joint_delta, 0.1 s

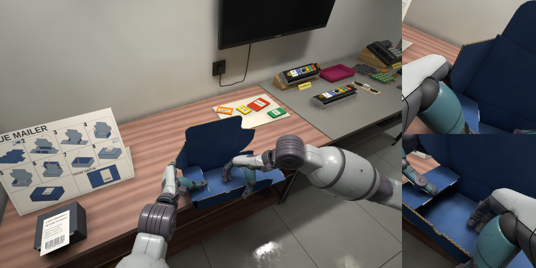R joints 45 33 -39 117 37 -70 46, 598 -16 29, -17 38 -91, 97 22 -9, 74, tips 21 9 153, 30 106 155, 8 99 151. L joints 33 41 -26 114 40 -33 69, 686 117 83, 22 -82 -53, -97 -24 -3, 90, tips 22 -2 154, 30 -111 154, 5 -115 154. Torso joints 465. Base. Camera 276 251 697, 67 -28 -69, -42 -91 -4

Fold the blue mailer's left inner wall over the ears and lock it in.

R501496496484513493499502t500501500i500500500m498505503 L488488507504462508494466t501476500i500516500m501511499
